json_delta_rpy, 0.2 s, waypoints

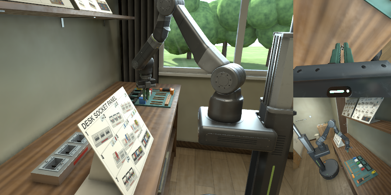R 488 -291 103, 0 0 -100, -84 -54 0, 8. Base. Camera 213 969 541, 20 -93 -32, -98 -21 0

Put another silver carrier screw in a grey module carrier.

{"arm": {"position": {"x": 29.8, "y": 61.5, "z": 0.0}, "rotation": {"roll": 0.3, "pitch": -0.1, "yaw": 6.5}, "grip": 0.05}}
